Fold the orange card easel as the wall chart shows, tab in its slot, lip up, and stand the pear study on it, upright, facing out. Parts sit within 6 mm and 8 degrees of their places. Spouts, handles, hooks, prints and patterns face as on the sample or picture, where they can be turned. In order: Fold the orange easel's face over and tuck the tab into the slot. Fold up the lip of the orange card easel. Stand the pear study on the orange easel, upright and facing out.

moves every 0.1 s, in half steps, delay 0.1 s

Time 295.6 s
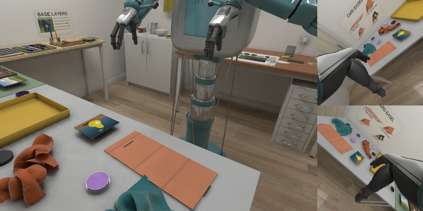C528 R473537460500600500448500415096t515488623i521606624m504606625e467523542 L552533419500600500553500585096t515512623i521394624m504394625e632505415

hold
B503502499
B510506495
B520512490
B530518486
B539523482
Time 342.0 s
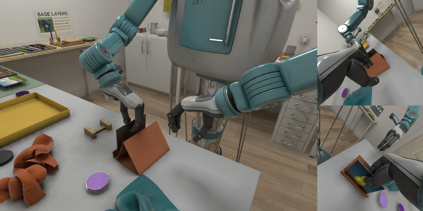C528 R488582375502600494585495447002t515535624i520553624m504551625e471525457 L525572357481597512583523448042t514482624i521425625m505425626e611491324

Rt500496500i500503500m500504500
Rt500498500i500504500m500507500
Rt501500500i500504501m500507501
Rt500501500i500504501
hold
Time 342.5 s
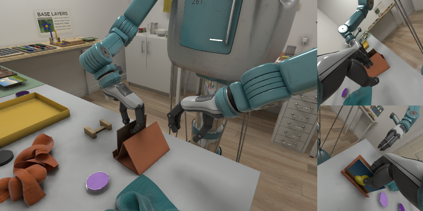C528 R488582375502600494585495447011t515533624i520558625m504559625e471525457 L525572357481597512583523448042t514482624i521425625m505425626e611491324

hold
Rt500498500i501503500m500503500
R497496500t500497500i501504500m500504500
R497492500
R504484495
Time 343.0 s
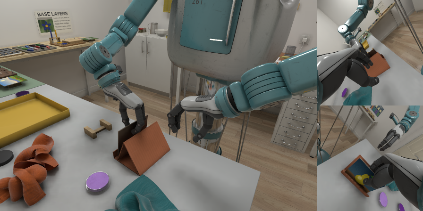C528 R487581375502600494585496447017t515531624i521563625m504563625e471524457 L525572357481597512583523448042t514482624i521425625m505425626e611491324

R511478491
R517480486
R521484484
R517480486
R511468491t500497500i500503500m500503500
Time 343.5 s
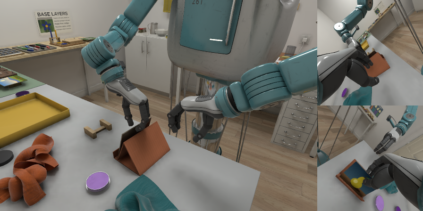C528 R491576372502600494584496447019t515530624i521564625m504564625e471524455 L525572357481597512583523448042t514482624i521425625m505425626e611491324

R502450501t500494500i500506500m500506500
R495434515t500498500i500502500m500502500
R485432539t500494500i500506500m500506500
R474442564t500492500i500507500m500507500
R468454578
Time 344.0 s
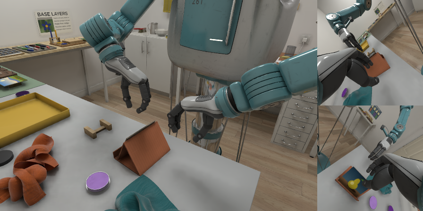C528 R490562377501600494584496447030t515525624i521569625m504569625e467521458 L525572357481597512583523448042t514482624i521425625m505425626e611491324

R468462578
R474472564501498498500
R480480548
R489490528
R497496510
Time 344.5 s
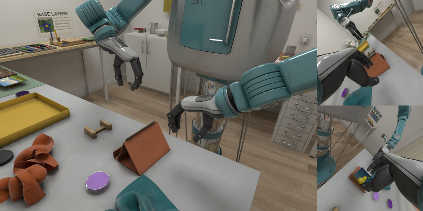C528 R483554394502600494585495447041t515519624i521575625m504575625e460518475 L525572357481597512583523448042t514482624i521425625m505425626e611491324

hold
hold
hold
hold
hold
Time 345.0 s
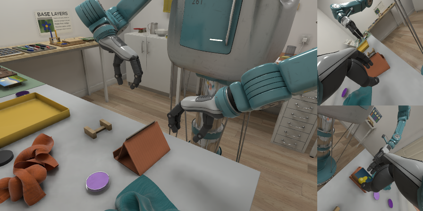C528 R483553394502600494585495447041t515518624i521575625m504575625e459518476 L525572357481597512583523448042t514482624i521425625m505425626e611491324

hold
hold
hold
hold
hold
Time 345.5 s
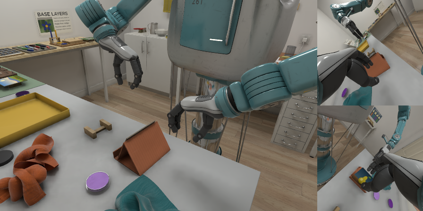C528 R483553394502600495585495447041t515518624i521575625m504575625e459518476 L525572357481597512583523448042t514482624i521425625m505425626e611491324

done
